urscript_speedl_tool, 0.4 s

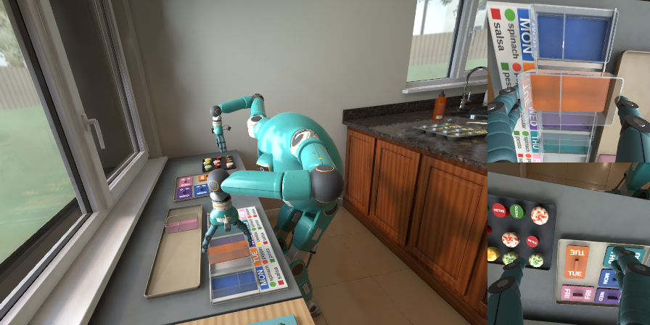R -192 419 1486, 0 100 0, 35 0 -94, 126, tips 0 -75 146, 12 74 147, -12 74 147. L -101 519 646, 0 100 0, -99 0 -17, 126, tips 0 79 143, 12 -72 145, -12 -72 145. Base. Camera 604, -3 34 94, 100 9 0

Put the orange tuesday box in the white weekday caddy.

speedl(in_tool([0.000, 0.000, 0.000, 0.00, 0.00, 0.00]), a=5) # right
rq_move(0) # right
set_thumb([0.000, 0.000, 0.000]) # right
set_index([0.000, 0.000, 0.000]) # right
set_middle([0.000, 0.000, 0.000]) # right
speedl(in_tool([-0.004, -0.004, 0.076, -0.06, 0.01, 0.01]), a=5) # left
rq_move(15) # left
set_thumb([0.000, 0.000, 0.000]) # left
set_index([0.000, 0.000, 0.000]) # left
set_middle([0.000, 0.000, 0.000]) # left
set_base([0.000, 0.000, 0.000])
